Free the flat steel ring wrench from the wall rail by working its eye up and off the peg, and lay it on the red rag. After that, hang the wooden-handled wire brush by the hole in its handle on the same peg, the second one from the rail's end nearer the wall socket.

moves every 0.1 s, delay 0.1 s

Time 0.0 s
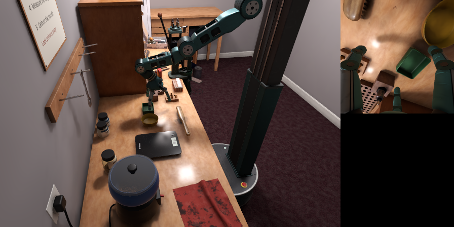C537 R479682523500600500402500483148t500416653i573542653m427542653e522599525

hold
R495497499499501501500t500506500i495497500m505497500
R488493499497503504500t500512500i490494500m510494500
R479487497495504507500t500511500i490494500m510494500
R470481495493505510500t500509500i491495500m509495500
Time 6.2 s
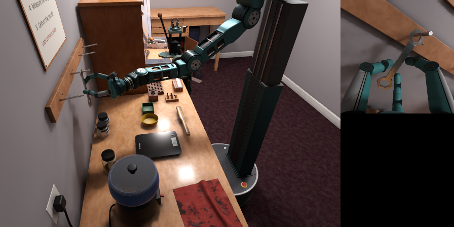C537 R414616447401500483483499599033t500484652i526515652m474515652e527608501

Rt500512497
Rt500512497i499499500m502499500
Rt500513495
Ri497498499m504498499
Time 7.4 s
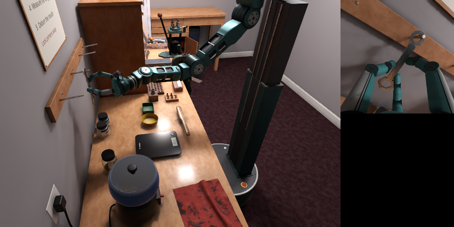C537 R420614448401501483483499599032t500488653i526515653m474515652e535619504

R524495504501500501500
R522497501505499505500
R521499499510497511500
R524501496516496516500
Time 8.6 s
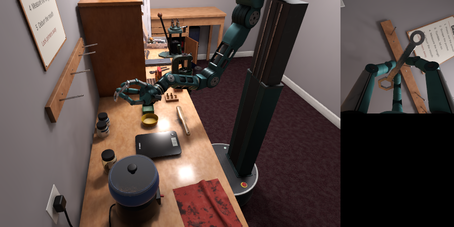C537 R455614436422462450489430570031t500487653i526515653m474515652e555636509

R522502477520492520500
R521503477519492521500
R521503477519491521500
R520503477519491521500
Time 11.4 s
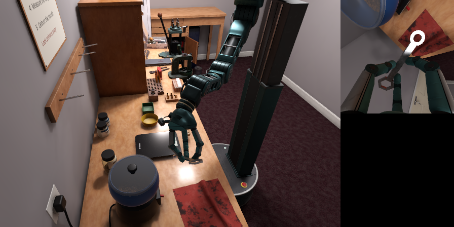C537 R517636369506584446588521542031t500487653i526515653m474515652e559603464

R521507488515486520500
R520507490514487519500
R518506492513488518500
R514504495510490514500
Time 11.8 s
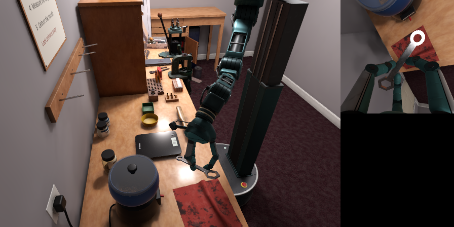C537 R525639364487593467568533565031t500487653i526515653m474515652e567595457

R509502497506493509500
R504501499503497504500
hold
hold
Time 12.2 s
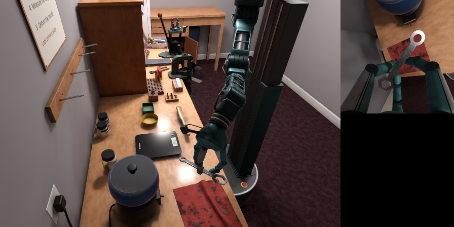C537 R528640363479594473558534574031t500487653i526515653m474515652e570593455

hold
R501502500e500504500
R501507500e500509500
R500513500e500514500
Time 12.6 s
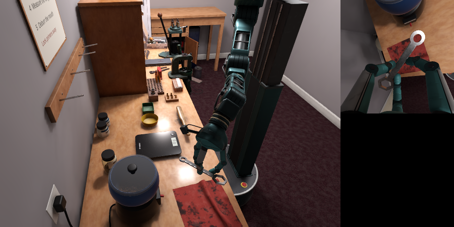C537 R528641363479594473558534574031t500487653i526515653m474515652e570595455

R500517501e500518500
R500522501e500519500
R500523500e500518500
R500522500e500519500
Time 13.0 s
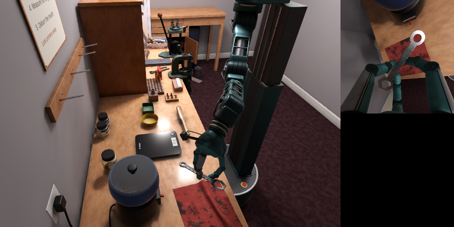C537 R528650363479594473559534574031t500487653i526515653m474515652e570603455

R500518500e500519500
R500518501e500520500
R500518500e500519500
R500520500e500520500
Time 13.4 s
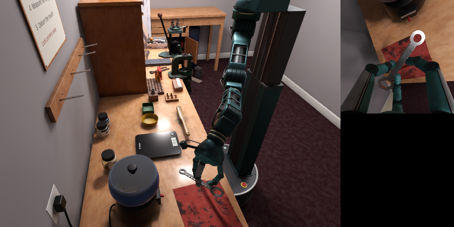C537 R528659363479594473558534574031t500487653i526515653m474515652e570612455

R500520500e500521500
R500520501e500521500
R500519501e500520500
R500517500e500519500
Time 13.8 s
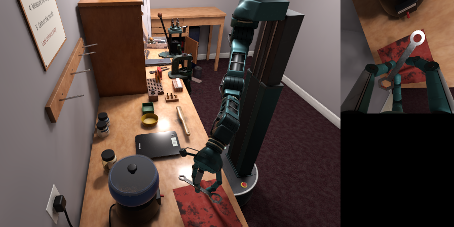C537 R528669363479594473558534574031t500487653i526515653m474515652e570621455

R500519500e500520500
R500520500e500521500
R500521500e500521500
R500520500e500521500
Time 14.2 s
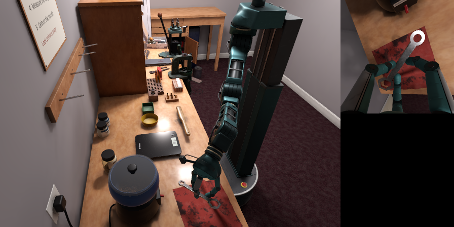C537 R528678363479594473558534574031t500487653i526515653m474515652e570630455

R500520501e500522500
R500519501e500521500
R500517501e500520500
R500512500e500519500
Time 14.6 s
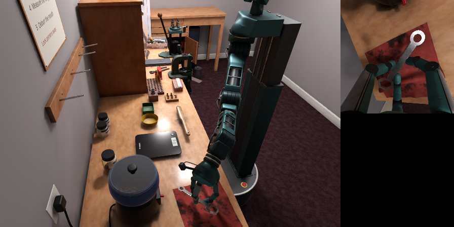C537 R528687363479594473558534574031t500487653i526515653m474515652e570639455

R501506500e500512500
hold
hold
hold
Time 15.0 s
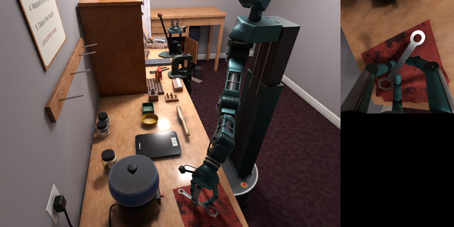C537 R528689363479594473558534574031t500487653i526515653m474515652e570642455

hold
hold
R500501500
R500503500
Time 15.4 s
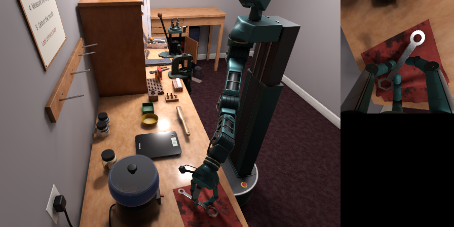C537 R528689363479594473558534574031t500487653i526515653m474515652e570642455

R500504500
R500505501
R500506501
R500506500
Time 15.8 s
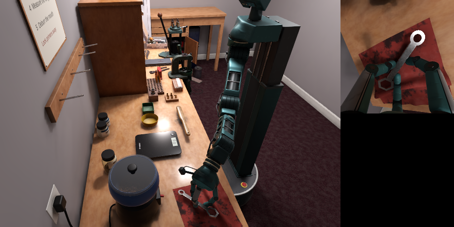C537 R528692363479594473559534574031t500487653i526515653m474515652e570643455

R500505500
R500506500i499500500m501500501
R500500500
Rm502499501
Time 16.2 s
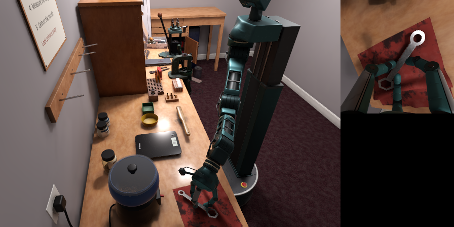C537 R528692363479594473558534574032t500488653i527515653m473515653e570642455

hold
Rm503498500
Ri498499499
hold
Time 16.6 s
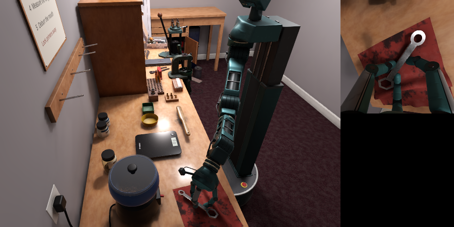C537 R528692363479594473559534574032t500488653i527515653m474515654e570642455

Rt500506496i493496499m508495499
Rt500483499i495497500m504497499
Rt500479498i496498499m503498498
R499499500t500480498i498499499
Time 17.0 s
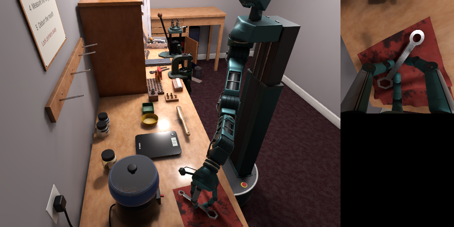C537 R528692363479594473559534574035t500474652i523513653m478513653e570642455

Rt500495500m499501500
R500498500t500503501i502501500m498501500
Rt500505501
R500499500m499501500
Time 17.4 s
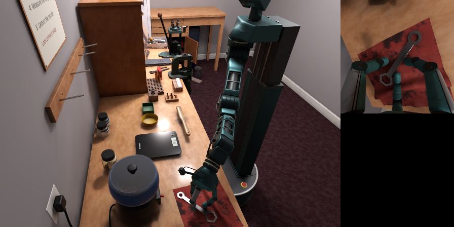C537 R528692363479594473559534574040t500470652i524514652m476514652e570642455

hold
Rt500501500
hold
R500499500
R500494500e500495500
R500487500e500488500
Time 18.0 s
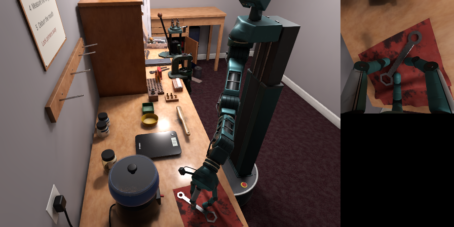C537 R528690363479594473558534574039t500472652i524514652m476514652e570641455

R500480501e500483500
R501475501e500480500
R501476501e500479500
R500478500e500478500
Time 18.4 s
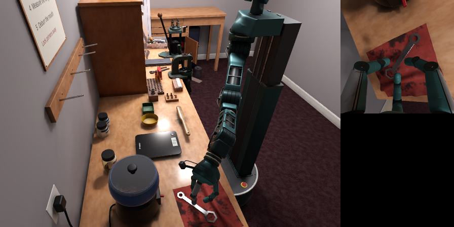C537 R528680363479594473558534574039t500472652i524514652m476514652e570633455

R500479500e500479500
R500479500e500479500
R500479500e500479500
R500480500e500480500
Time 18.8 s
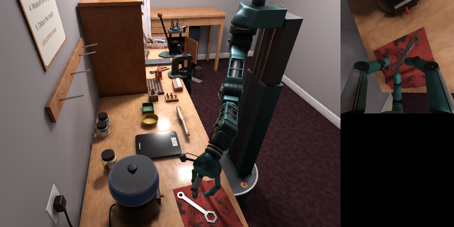C537 R528671363479594473558534574039t500472652i524514652m476514652e570623455

R500482500e500481500
R500487500e500481500
R500494500e500488500
Re500496500
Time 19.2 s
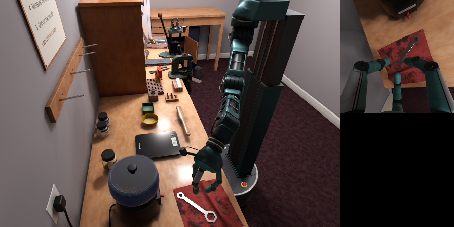C537 R528665363479594473558534574039t500472652i524514652m476514652e570616455

hold
hold
R497493507502502500500t500497500i503502500m497502500
R493487516503505499500t500492500i507504500m493504500
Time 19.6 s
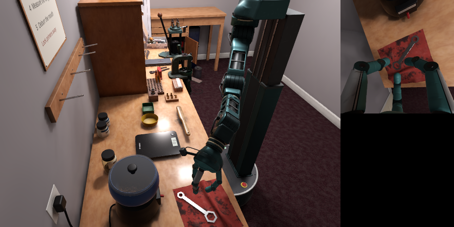C537 R528664364479594474559533573041t500471652i525514652m475514652e570617455

R489484527504509498500
R487483537506511497500
R485485545507511497500
R485489550507511497500
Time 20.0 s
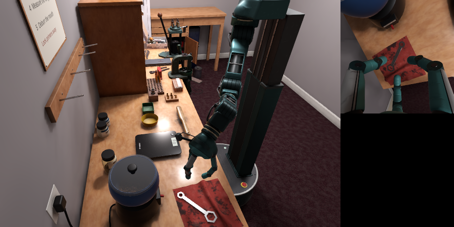C537 R522658380479597484571526566055t500464652i531518652m469518652e568625460

R486493553507511497500
R486494553506511497500
R487495553506510496500
R488497554505510496500
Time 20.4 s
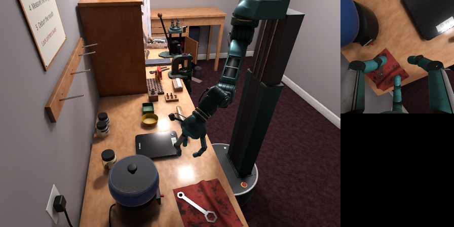C537 R517655403483598495581517556055t500464652i531518652m469518652e564634467

R489499555505510497500
R491500555505510497500
R493501554504509496500
R495504554503509495500
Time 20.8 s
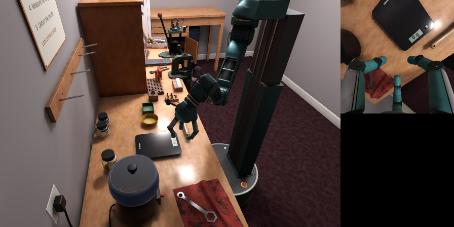C537 R513655427487599503589510544055t500464652i531518652m469518652e561642476

R497509554503509495500
R501514553502509495500
R505519551501509494500
R509524548500509493500
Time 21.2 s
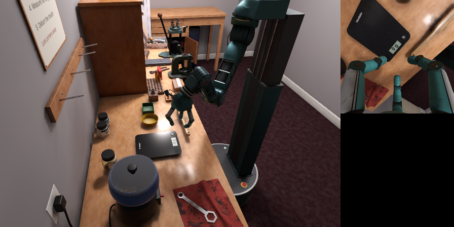C537 R513660450496600505595502532055t500464652i531518652m469518652e560651489

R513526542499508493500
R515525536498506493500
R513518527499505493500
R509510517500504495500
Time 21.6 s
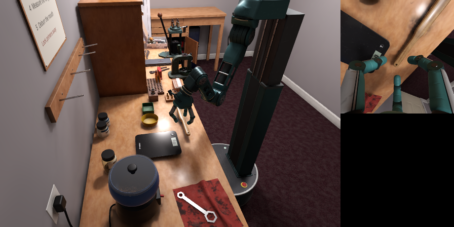C537 R520671466507600503597493522055t500464652i531518652m469518652e564660501

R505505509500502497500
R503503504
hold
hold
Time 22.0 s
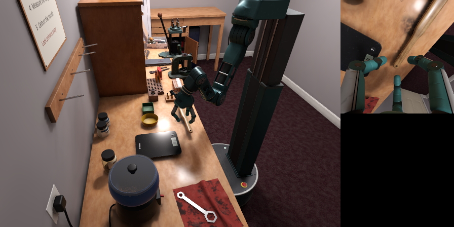C537 R521672469510600502597490520055t500464652i531518652m469518652e565661503

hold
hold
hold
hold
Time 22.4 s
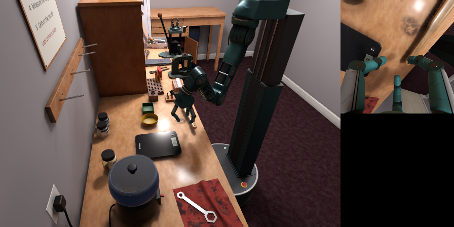C537 R521672469510600503597490520055t500464652i531518652m469518652e565661503

R500497500
R500491501e500491500
R500484501e501483501
R500482500e501481501
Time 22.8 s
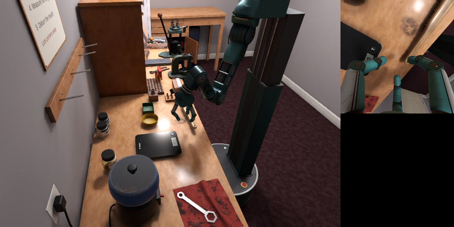C537 R521668469510600503597490520055t500464652i531518652m469518652e565657503

R500487500e500485501
R500494500
hold
hold
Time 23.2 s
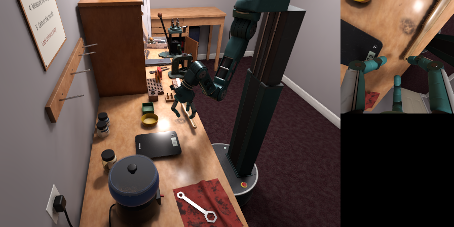C537 R521665469510599503597490520055t500464652i531518652m469518652e565653503

hold
hold
R503503506
R507508513
R510512520
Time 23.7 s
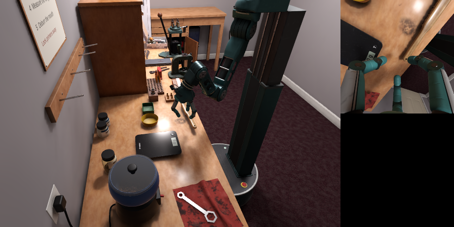C537 R522666471510600503597490520055t500464652i531518652m469518652e567655506

R513515526500499499500
R515517529500498499500
R515519529
R512523525500499500500
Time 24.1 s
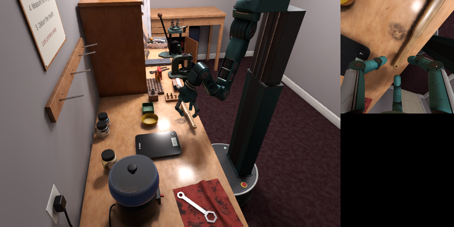C537 R528673482510599502597489522055t500464652i531518652m469518652e576660517

R509526518
R505524510
R501521503
R499517500
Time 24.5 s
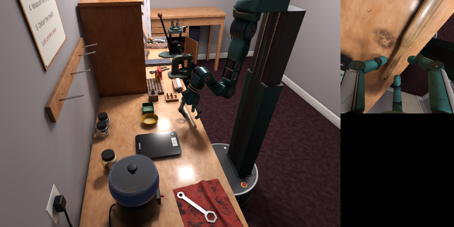C537 R531683489510599502597489523055t500464652i531518652m469518652e585662525

R499514499
R499508500
R500502500
hold
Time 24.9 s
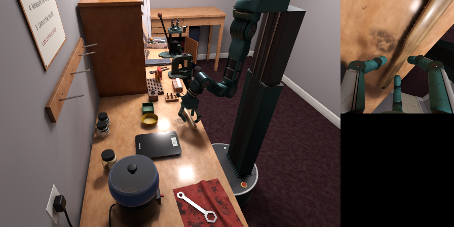C537 R531688489510599503597489523055t500464652i531518652m469518652e587662526

hold
Rt500509500i494497500m506497500
Rt500507502
Rt500508501
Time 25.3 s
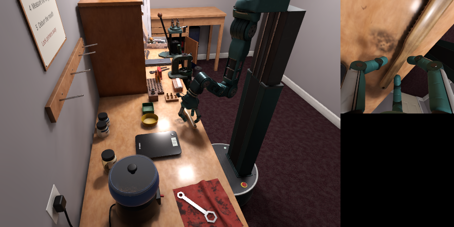C537 R531688489510599503597489523045t500470653i527516652m473516652e587662526

Rt500510500
Rt500512498
Rt500512498
Rt500512497
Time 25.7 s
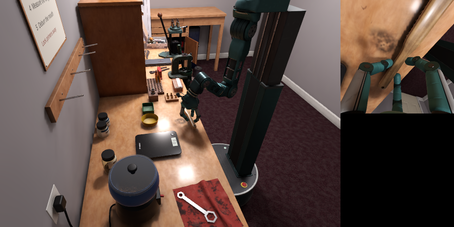C537 R531688489510599503597489523036t500481653i526515652m474515652e587662526

Rt500510499m501500501
Rt500510499i499499501
Rt500511498i498499501m502499501
Rt500513495i497498500m503498499
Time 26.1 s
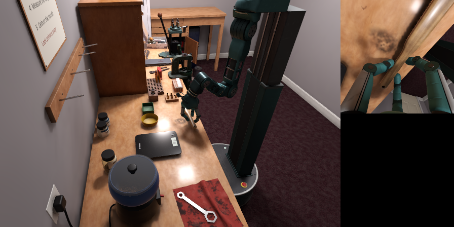C537 R531688489510599502597489523035t500483655i526515653m473515654e587662526

Rm505497498
R500499500i496498498
R500491500
R499481499499501502500
R493470493498507509500
